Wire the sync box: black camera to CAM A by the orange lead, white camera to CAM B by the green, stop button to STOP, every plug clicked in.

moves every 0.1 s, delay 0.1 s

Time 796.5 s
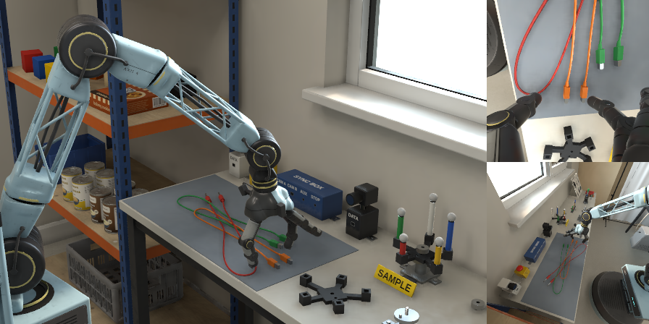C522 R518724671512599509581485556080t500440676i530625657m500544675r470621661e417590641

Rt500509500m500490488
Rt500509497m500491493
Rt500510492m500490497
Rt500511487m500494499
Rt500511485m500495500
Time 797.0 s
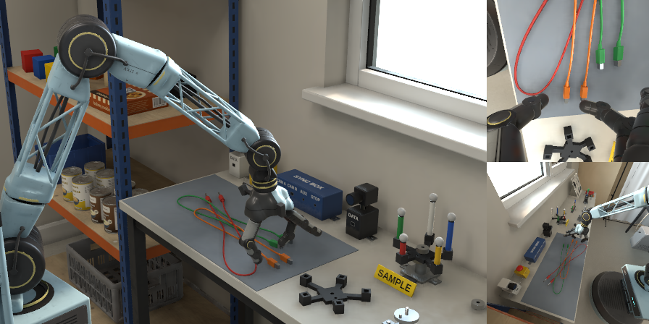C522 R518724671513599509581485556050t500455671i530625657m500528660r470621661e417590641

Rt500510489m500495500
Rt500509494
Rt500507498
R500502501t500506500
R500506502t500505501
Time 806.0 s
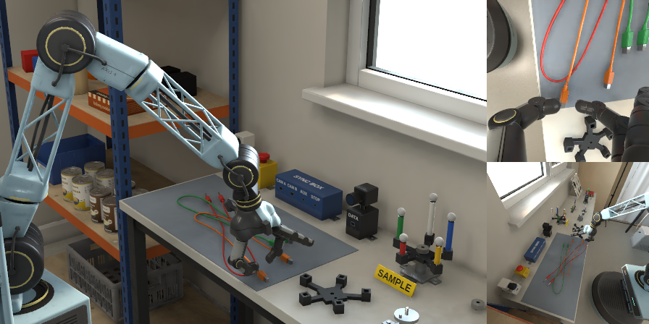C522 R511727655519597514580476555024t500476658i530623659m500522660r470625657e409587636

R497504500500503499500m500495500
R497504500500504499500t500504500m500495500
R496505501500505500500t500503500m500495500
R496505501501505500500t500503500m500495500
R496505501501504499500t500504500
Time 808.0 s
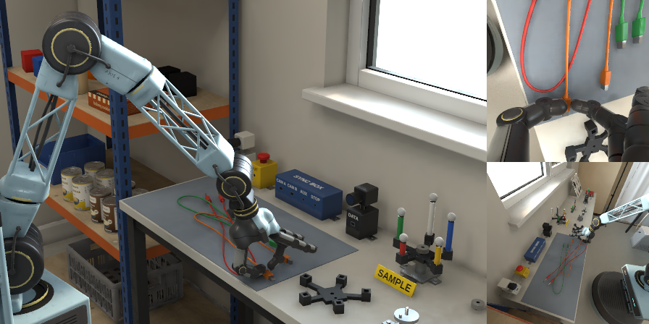C522 R514732659529595515584468544005t500487656i530621660m500515662r470619662e411587637

hold
R502503501r500503497
R502503501t500497505
Rt500500503i500504497m500496500
Rt500502502m500494500
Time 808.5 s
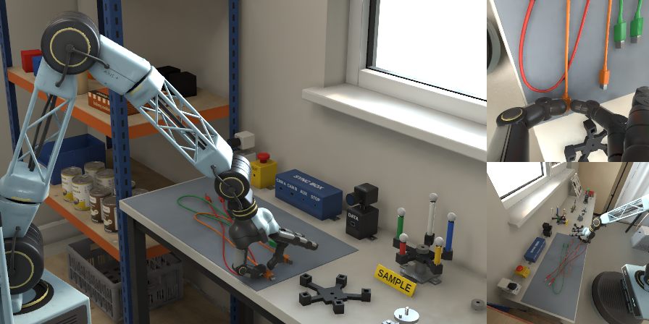C522 R514732659530594515583466544004t500487656i530621660m500513661r470624658e411587637

R501503501501499500500e502501503
R499503500501498500500t500502501m500496499e501500503
R497502498500497500500t500502501
R495501497500497500500t500502501
R495500497500497500500t500498501i500499501m500496498r500499501
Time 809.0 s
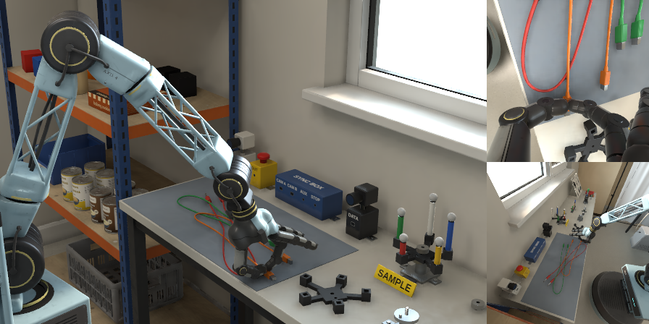C522 R514732659530594516582466546000t500489656i530625657m500509661r470624657e411587637

R495500498500497500500t500499500i500495505m500495498r500494505
R497501499i500493506r500493506
Rr500492506
Rr500493506
Ri500501499r500494505
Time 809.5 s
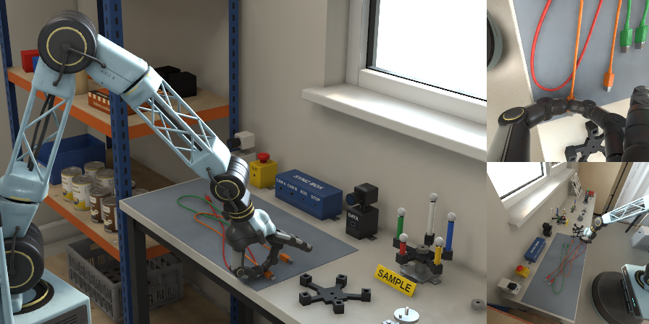C522 R512732658529594517581466549000t500488657i530616664m500508660r470618663e410587636

Ri500502498
Rr500501499
Ri500505496r500503497
R502501500500498500500t500498500i500505496m500501499r500506495
R504502502499497502500t500495501i500512490m500506500r500509493
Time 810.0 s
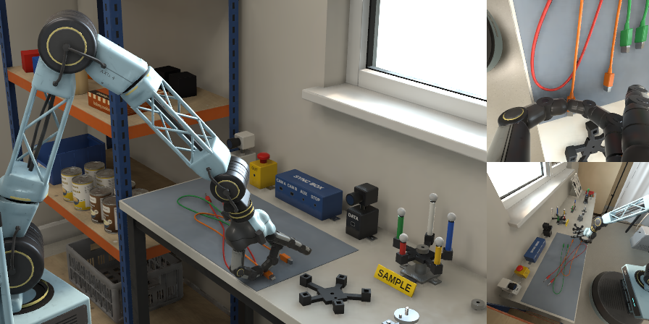C522 R512732658529594517581466549000t500488657i530613667m500508660r470614666e410587636

R506503503498496504500t500494501m500508500r500509493e511505509
R508503505496495507500m500508501r500506495
R509503506494495509500m500507501
R509504506492496511500t500499500i500505496
R508506505491495511500m500505502
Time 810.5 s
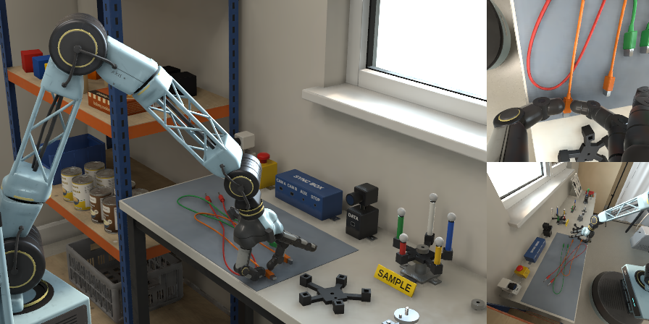C522 R515733659520597514579475556009t500482658i530621660m500514658r470624657e415589640

R506507504492495510500i500502498m500503502
R504507502494495508500t500502499m500501500
R502503501496497505500t500504499i500496503m500495498r500498502
Rt500506498i500493506m500490496r500494505
Rt500508497i500492506m500487494r500491508
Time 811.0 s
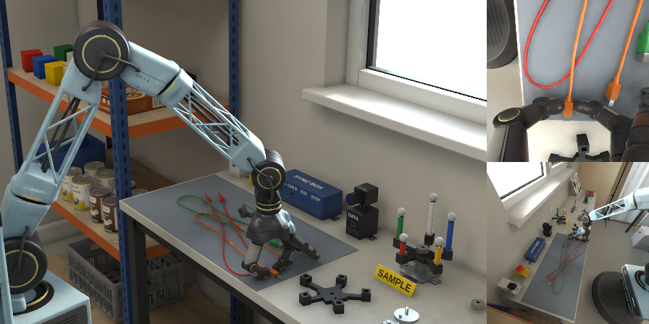C522 R517736660504600504577494563012t500483657i530623658m500518660r470624657e424594647

Ri500492506r500492507
Rt500506497i500492506m500490495r500492506
Rt500505498i500492505m500492496r500492505
Rt500506497i500492505m500490495
Rt500510495i500492505m500484492
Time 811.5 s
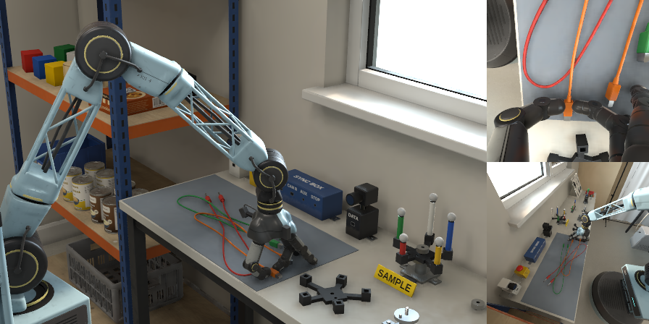C522 R517736661504600503577495564010t500484657i530613666m500517659r470612667e425594648

Ri500492505m500483491r500498502
Rt500511495i500492505
Ri500492505r500498501
hold
hold
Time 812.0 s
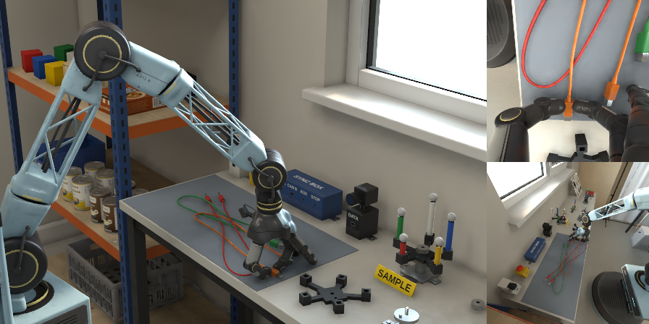C522 R517735661505600504577493564009t500484657i530609669m500516659r470611668e424594647

R499500499t500510494i500492505r500494504
R499498499r500493504
R499494499
R499489500i500492504r500495503
R499483500r500494503
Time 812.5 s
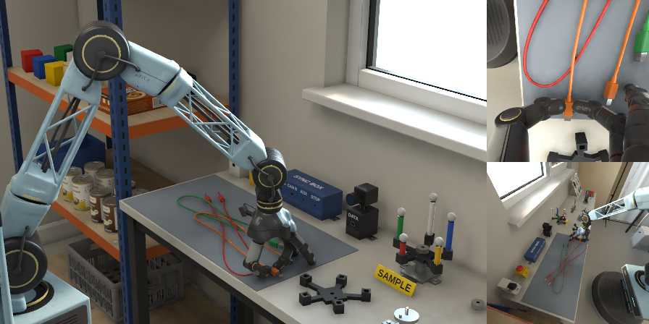C522 R517734661505600504577494564009t500484657i530605672m500516659r470606671e424594647

R500480500i500496502
R500483500i500496502r500496502
R500489500i500496502r500496502
R500494500
hold
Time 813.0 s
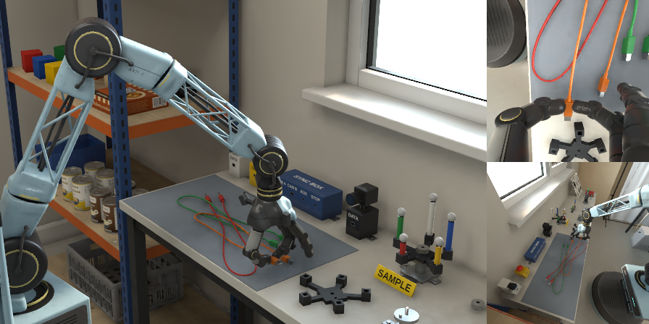C522 R517727661504600503577495564009t500484657i530596676m500516659r470599675e420592646

hold
hold
R501496501500498499500
R501492501501497497500
R503486503501494493500
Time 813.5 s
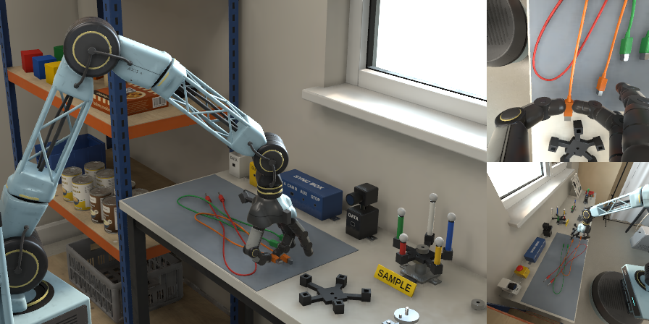C522 R517725661505600503576494565009t500484657i530595676m500516659r470597676e419592646

R504484504502490489500
R506483508502486484500
R507484509502483481500
R510486512501481480500
R512489513500480480500
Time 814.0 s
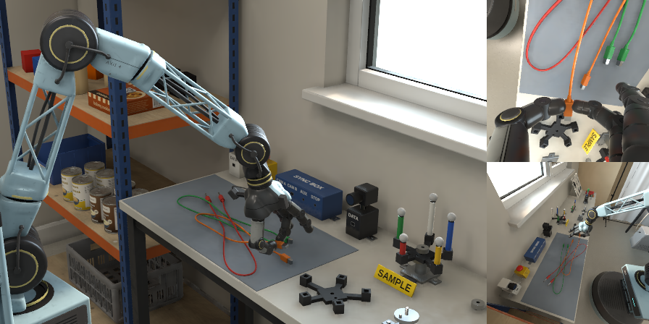C522 R520717664527596510557476579009t500484657i530595676m500516659r470597676e409587641

R514493514498479480500
R515494516497478482500
R518497518494478484500e503501499
R521498519492477487500e510503504
R522501522490476491500e517506507
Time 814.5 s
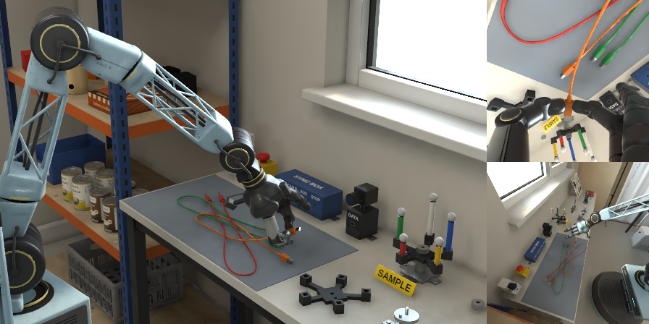C522 R529714672549585518516471594009t500484657i530595676m500516659r470597676e405585637

R523502521488476494500
R524504522487477499500
R524505522486477503500
R525507520486478508500
R524509520487479511500
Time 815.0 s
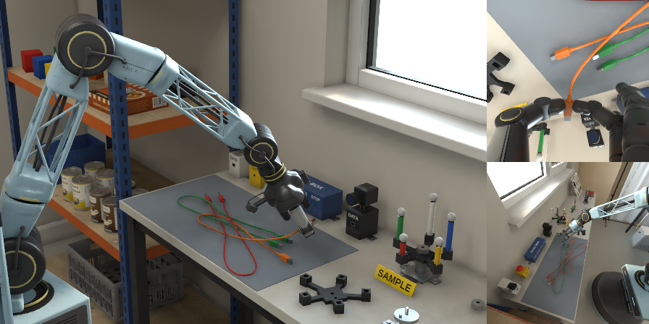C522 R540716683543588519474492596009t500484657i530595676m500516659r470597676e416590642

R523510520487481514500
R523512519487482516500
R522513518489483516500
R521516516490485516500
R518516514493488514500
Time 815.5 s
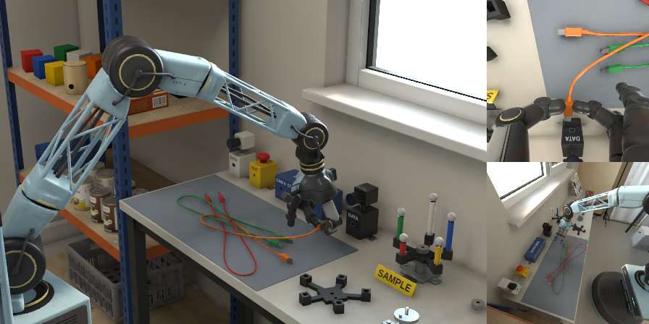C522 R551721692515599508445501583009t500484657i530595676m500516659r470597676e439603651

R515515512495491511500
R510510507497495506500
R505507505498498503500
R502503503
hold
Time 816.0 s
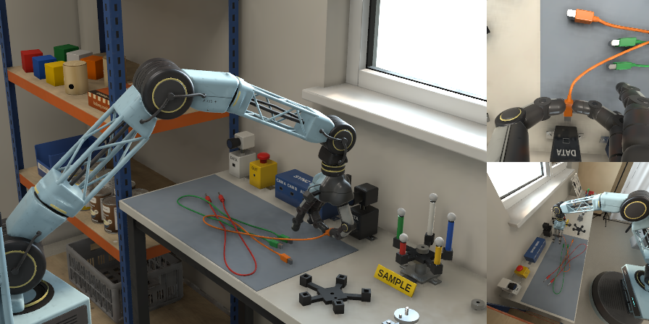C522 R556727696500600502436499577009t500484657i530595676m500516659r470597676e455617656

hold
hold
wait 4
R502500502
R505499504
R509500508
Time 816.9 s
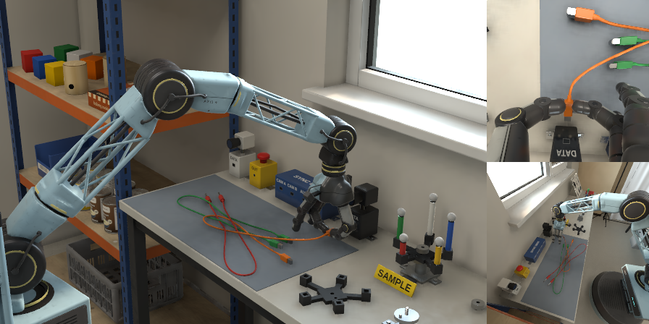C522 R557727697500600502436499577009t500484657i530595676m500516659r470597676e455618657

R512499511499499500500
R513500512
R513500512
R511500509
R510500508
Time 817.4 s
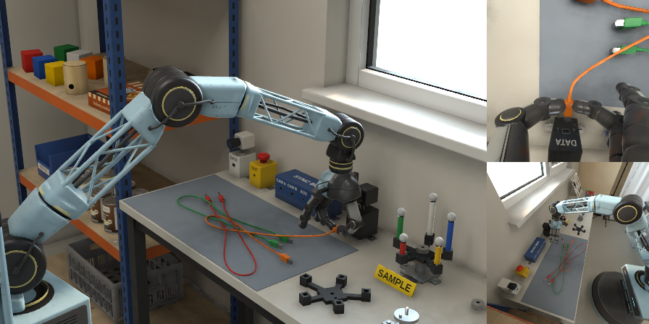C522 R562727702500600501435499576009t500484657i530595676m500516659r470597676e460624660

R507500505500500500500
R505500503
hold
hold
hold
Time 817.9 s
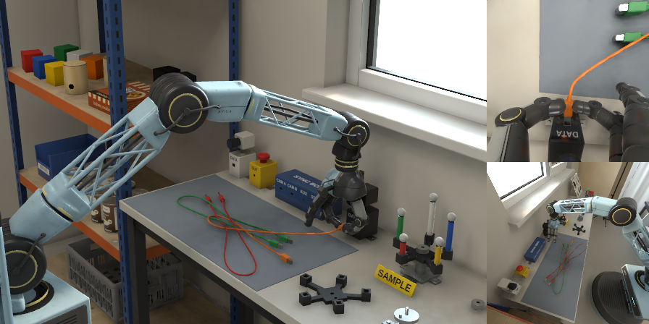C522 R565727704500600501435499576009t500484657i530595676m500516659r470597676e462628662

R501500501
R502500502
R503501503
R504501503
R504501503
